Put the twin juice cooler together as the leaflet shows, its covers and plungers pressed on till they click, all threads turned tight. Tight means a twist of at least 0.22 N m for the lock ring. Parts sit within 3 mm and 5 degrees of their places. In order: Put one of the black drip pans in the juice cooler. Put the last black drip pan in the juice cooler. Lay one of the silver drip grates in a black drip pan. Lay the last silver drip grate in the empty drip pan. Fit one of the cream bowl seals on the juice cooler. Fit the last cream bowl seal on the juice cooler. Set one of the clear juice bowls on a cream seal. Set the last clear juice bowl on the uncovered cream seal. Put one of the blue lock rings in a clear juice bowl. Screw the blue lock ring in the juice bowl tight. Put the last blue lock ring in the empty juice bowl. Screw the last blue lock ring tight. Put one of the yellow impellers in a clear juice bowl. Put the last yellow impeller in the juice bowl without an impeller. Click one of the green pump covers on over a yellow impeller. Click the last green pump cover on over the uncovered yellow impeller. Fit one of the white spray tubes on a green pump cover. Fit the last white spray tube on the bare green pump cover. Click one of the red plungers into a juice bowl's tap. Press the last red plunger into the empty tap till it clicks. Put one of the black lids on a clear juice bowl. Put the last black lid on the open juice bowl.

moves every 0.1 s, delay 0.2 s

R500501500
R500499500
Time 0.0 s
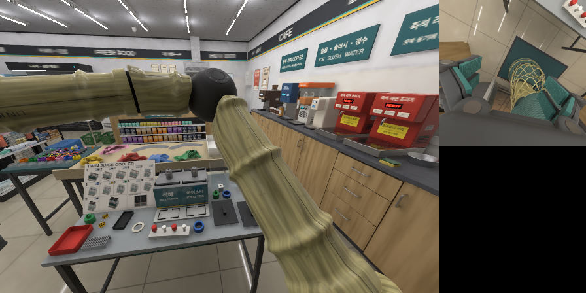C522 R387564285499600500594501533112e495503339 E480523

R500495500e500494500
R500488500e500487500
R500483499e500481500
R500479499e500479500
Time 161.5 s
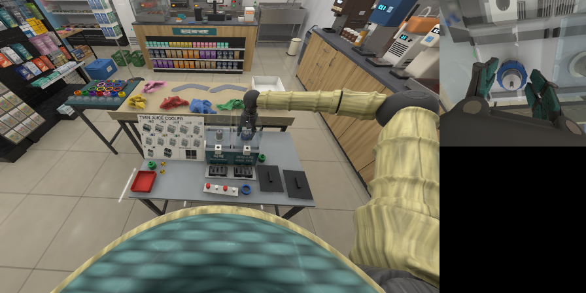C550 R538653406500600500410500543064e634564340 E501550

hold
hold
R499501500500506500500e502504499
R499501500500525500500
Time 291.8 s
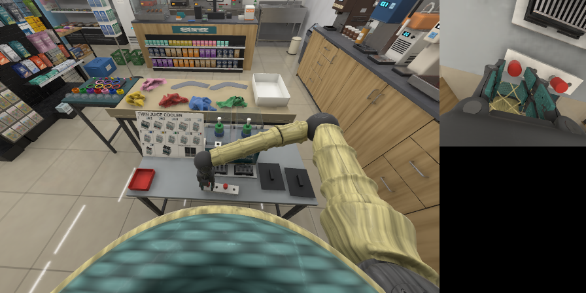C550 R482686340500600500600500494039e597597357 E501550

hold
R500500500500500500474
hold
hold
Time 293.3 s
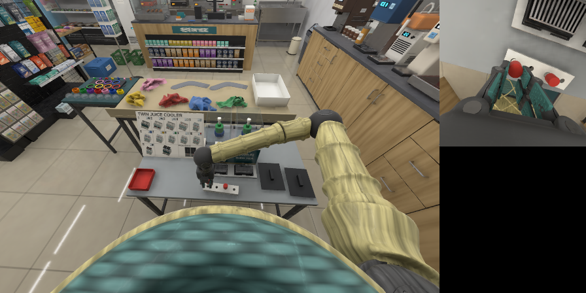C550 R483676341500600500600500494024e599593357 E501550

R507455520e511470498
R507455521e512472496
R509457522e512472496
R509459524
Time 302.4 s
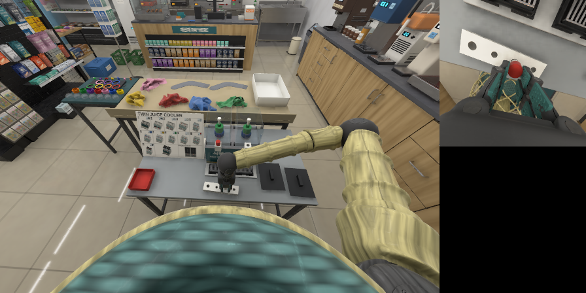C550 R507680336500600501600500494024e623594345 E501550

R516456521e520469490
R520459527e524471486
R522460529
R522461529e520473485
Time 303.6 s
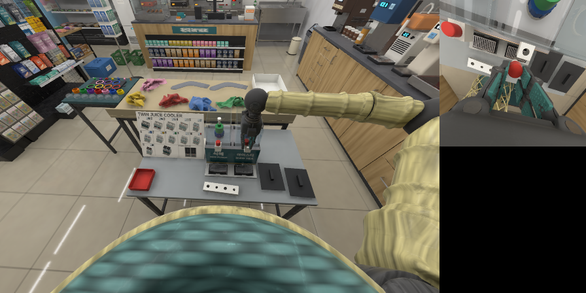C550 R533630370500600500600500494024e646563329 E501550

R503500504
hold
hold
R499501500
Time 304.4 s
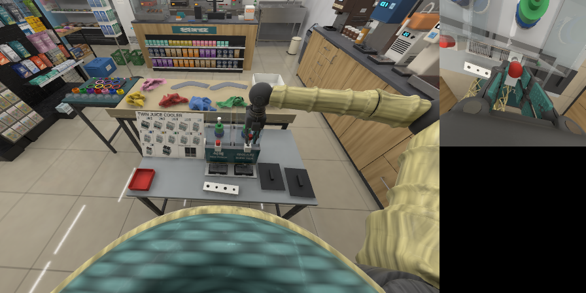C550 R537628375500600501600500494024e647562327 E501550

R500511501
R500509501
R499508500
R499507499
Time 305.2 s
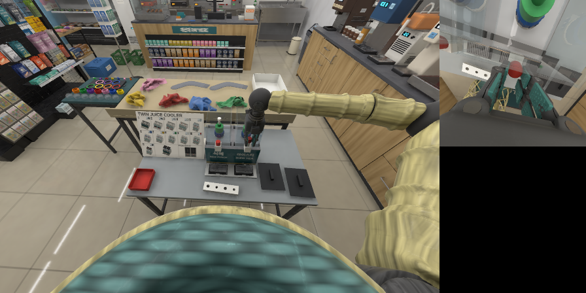C550 R537634375499600501600501494024e647564327 E501550

hold
R499507500
R499515500
R500518500
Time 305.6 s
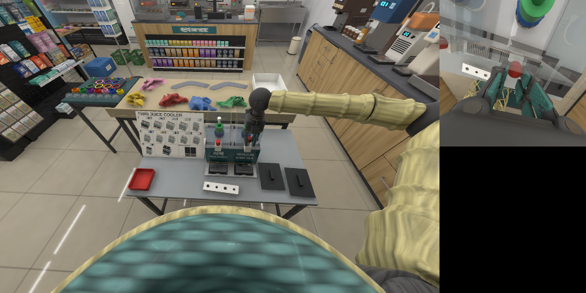C550 R537635376499600500600501494024e647565328 E501550

R500517500e501510500
R500515500e499511501
R499513500
R499514500
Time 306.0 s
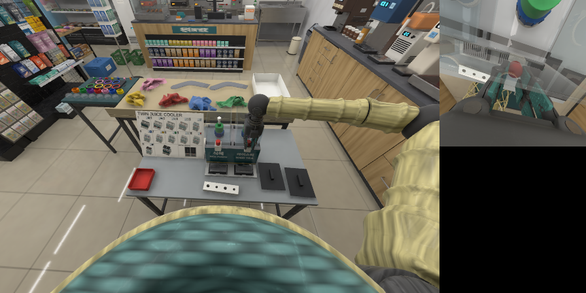C550 R537641376499600500600501494024e647567328 E501550

R499518500
R500519501
R499519501
hold
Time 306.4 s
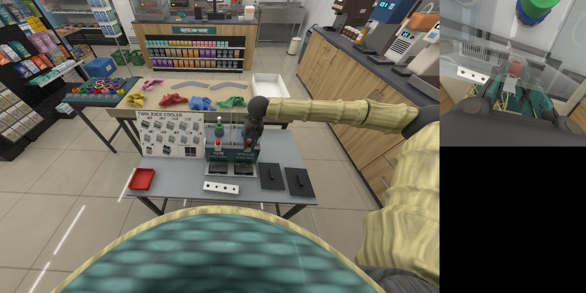C549 R537641376500600503600501494024e647568329 E501550

hold
R499513501
R499508501
R500503501
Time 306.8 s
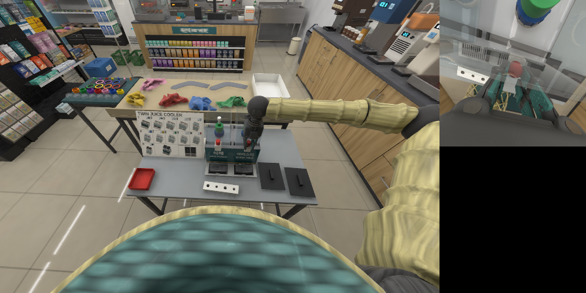C549 R537641376500600503600500494024e647567329 E501550

R499499501
R499498501e500502500
hold
hold
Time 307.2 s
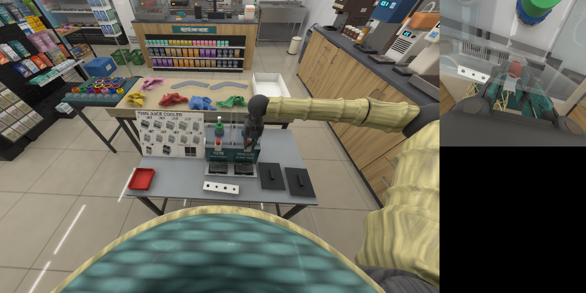C550 R537641375500600500600500494024e647566328 E501550

hold
R499498500500500500512
hold
hold
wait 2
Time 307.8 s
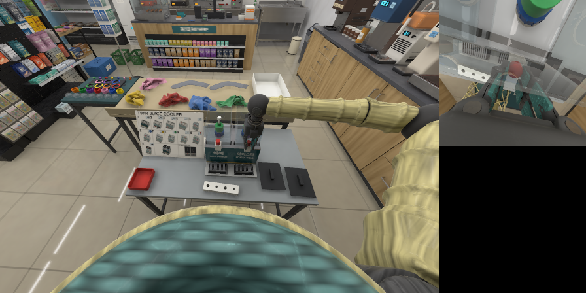C550 R537640375499600500600501494024e647567328 E501550

hold
hold
hold
R500497500
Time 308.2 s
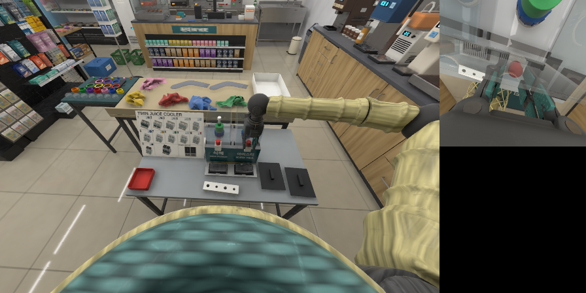C550 R537640376499600500600501494036e647567328 E501550

R500489500
R508485497
R521487493e518497481
R534493488500500500497e527501470
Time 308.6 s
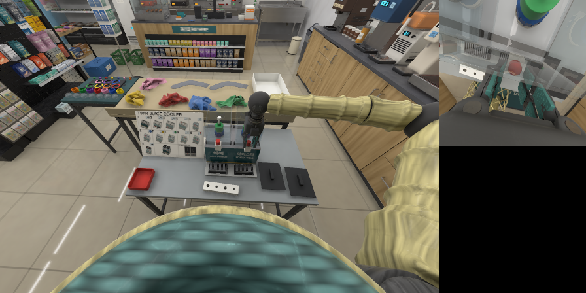C550 R537636375499600500600501494036e647565328 E501550

R543500486e532502462
R544511485e530505461
R540523487e525511465
R534534488e519514471
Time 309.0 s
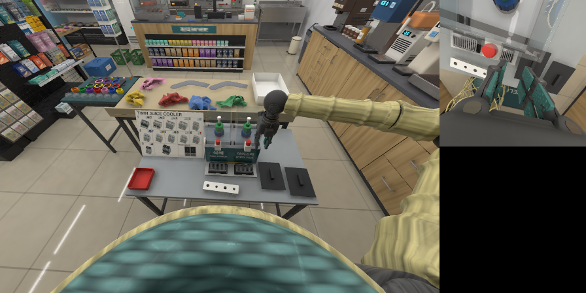C550 R553634370499600501600501494033e657564316 E501550

R530541490e516516475
R527544492e512517479
R525545492500500499500e511515481
R521545492
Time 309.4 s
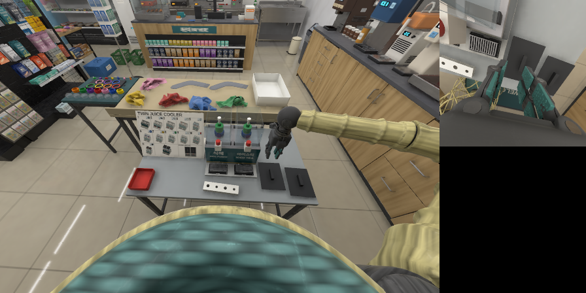C550 R568650365499600500600501494033e667571302 E501550

R517546494
R511544496e502516495
R506535497
R502523498
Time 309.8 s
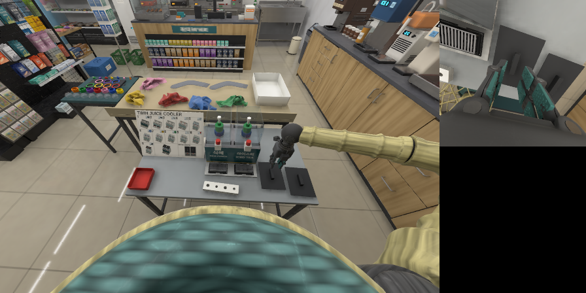C550 R577669363500600500600500494033e670576295 E501550

hold
R499502500
hold
hold
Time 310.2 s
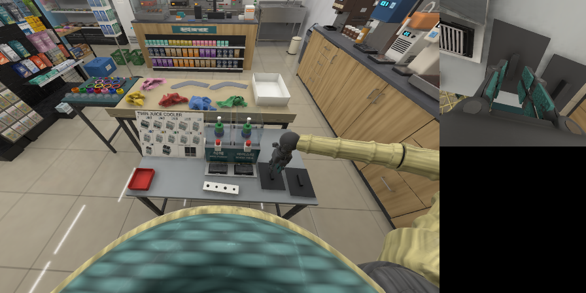C550 R578678362500600500600500494033e670581295 E501550

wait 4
R499508499
R499518499
R500528499
R500532499e496514505
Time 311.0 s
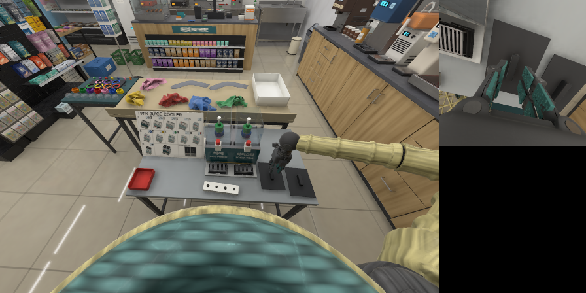C550 R578679362500600500600500494033e670581296 E501550

R500527499
R499516499
R499507500
hold
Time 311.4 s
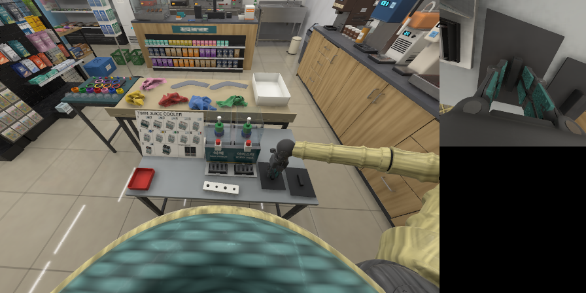C550 R578691362500600500600500494033e668586298 E501550

hold
R500500500500500500474
hold
hold
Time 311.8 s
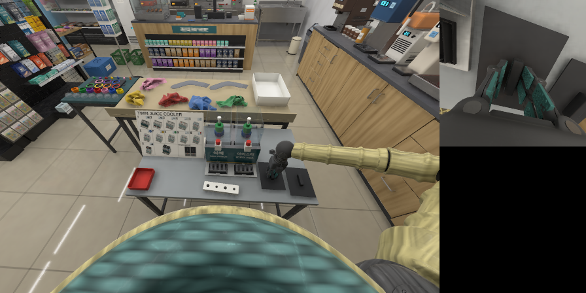C550 R578693362500600500600500494033e668586299 E501550

hold
hold
hold
R499491500
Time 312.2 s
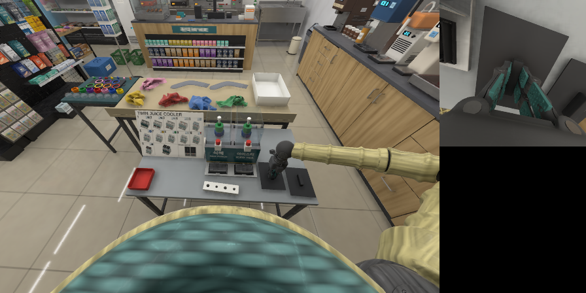C550 R578693362500600500600500494017e668586298 E501550

R499479500
R500463500
R500452500e508484488
R500447500e507485488
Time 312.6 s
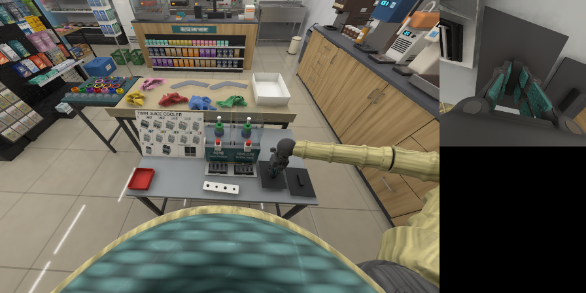C550 R578686362500600500600500494017e669584298 E501550

R499447499
R499446500
R499446501
R499447501e504485493
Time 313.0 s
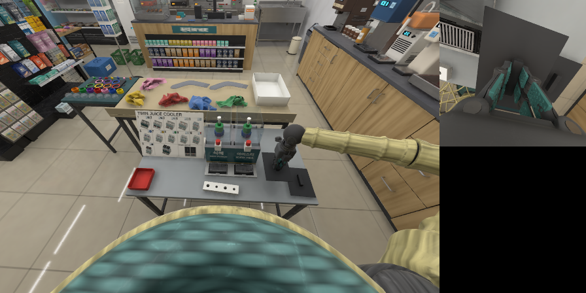C550 R578663362500600501600500494017e672577293 E501550

R499447500
R500447500
R499446501
R496446502e499486501
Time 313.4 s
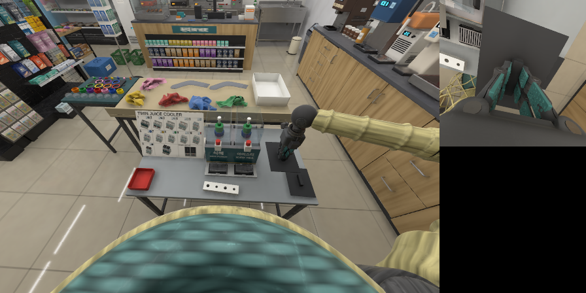C550 R578640362500600500600500494017e673570289 E501550

R492448505
R482456514
R471464522
R463475528e474483543
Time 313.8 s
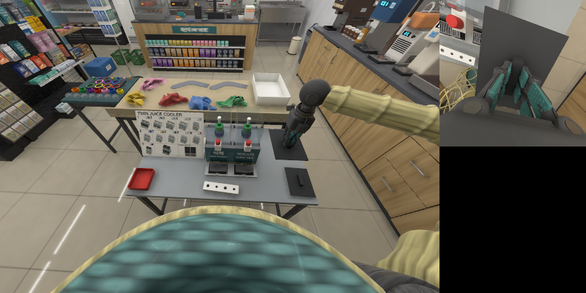C550 R574615365500600500600500494017e671560293 E501550

R459482530e471487545
R458487530e468489545
R458489531e466489543
R457492532e465492541
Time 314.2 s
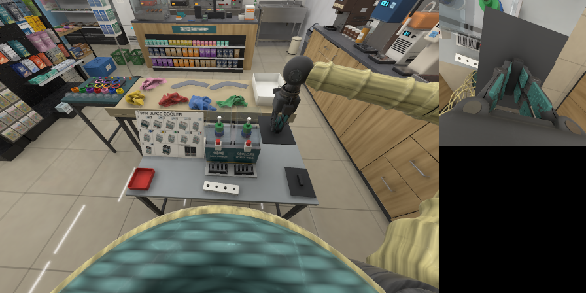C550 R560606375500600499600500494017e662555307 E501550

R456495532e464494539
R456499531e462494537
R457501531e461496535
R457504532e460497533
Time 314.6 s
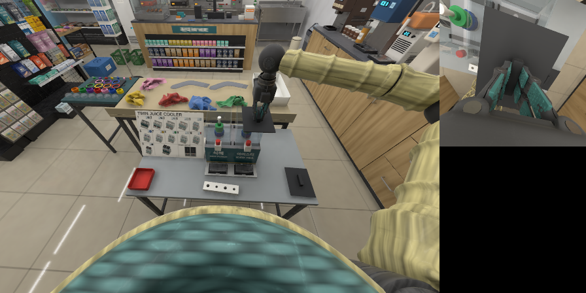C550 R541603389500600499600500494017e646551326 E501550

R457508532e458500532
R457510531e458503530
R458510530e459504527
R466508525e467504520
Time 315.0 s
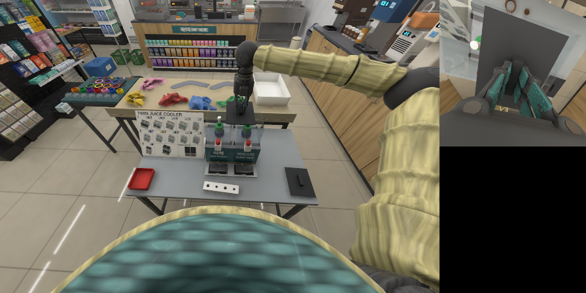C550 R522605403500600499600500494017e628549341 E501550

R476507518
R488504510
hold
R501500500501500500500
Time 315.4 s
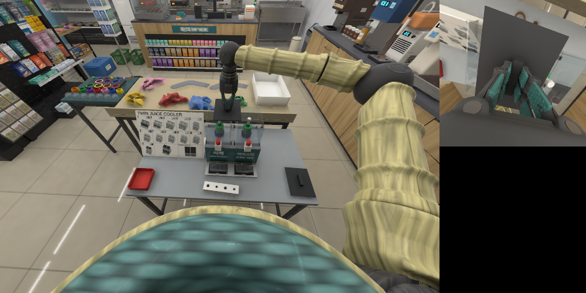C550 R509608413500600499600500494017e613551351 E501550

hold
hold
hold
hold
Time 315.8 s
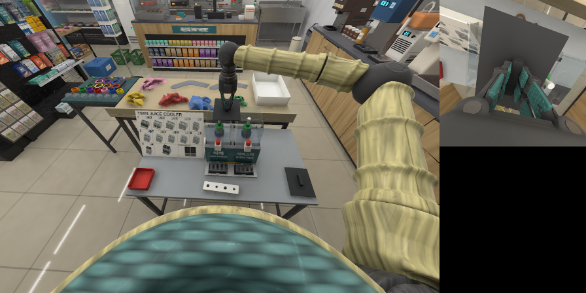C550 R509608413500600500600500494017e612551351 E501550

R492502495
R484503491
R478503489500500500500e488501506
R477503488e489505506
R484507491e493505504
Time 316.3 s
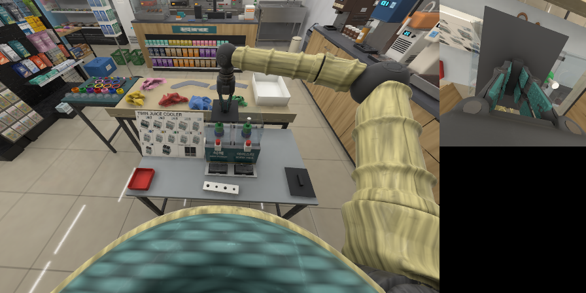C550 R505609411500600500600500494017e610550352 E501550

R493509496e497504502
R498508499499501501500e499503501
R500509499e501503500
R500510500500500500500e501503500
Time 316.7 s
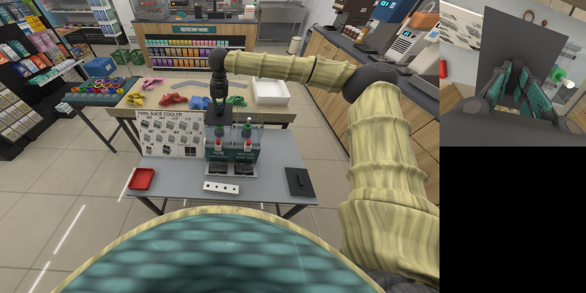C550 R499612408500600500600500494017e607552354 E501550

R500509500e500506501
Re501503500
R500501500
hold
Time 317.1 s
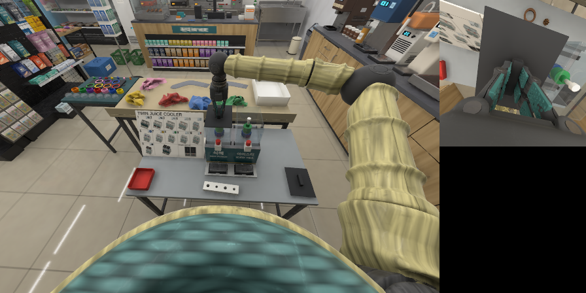C550 R499615408500600500600500494017e607554355 E501550

hold
R500501500500500500510
hold
hold
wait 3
